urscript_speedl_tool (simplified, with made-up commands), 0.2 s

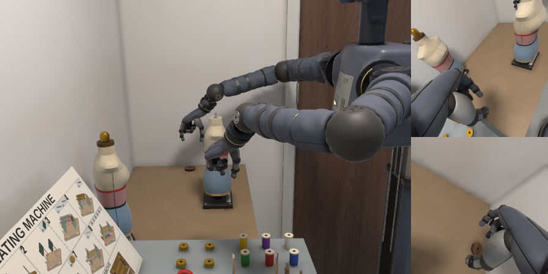R -74 496 1617, 1 100 0, -97 1 24, 43, tips 14 7 124, 15 87 125, 7 44 74, -10 40 66, -21 39 60. L 48 418 1030, 15 97 21, 81 0 -59, 10, tips 14 -29 124, 15 -65 126, 6 -44 74, -10 -40 66, -21 -39 60. Base. Camera 680, -1 29 96, 100 3 0

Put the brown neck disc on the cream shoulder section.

right: speedl(in_tool([-0.146, 0.072, 0.160, 0.00, -0.29, -0.31]), a=5)
right: rq_move(140)
right: set_thumb([0.000, 0.000, 0.000])
right: set_index([0.000, 0.000, 0.000])
right: set_middle([0.000, 0.000, 0.000])
right: set_ring([0.000, 0.000, 0.000])
right: set_little([0.000, 0.000, 0.000])
left: speedl(in_tool([0.000, 0.000, 0.000, 0.00, 0.00, 0.00]), a=5)
left: rq_move(227)
left: set_thumb([0.000, 0.000, 0.000])
left: set_index([0.000, 0.000, 0.000])
left: set_middle([0.000, 0.000, 0.000])
left: set_ring([0.000, 0.000, 0.000])
left: set_little([0.000, 0.000, 0.000])
set_base([0.000, 0.000, 0.00])
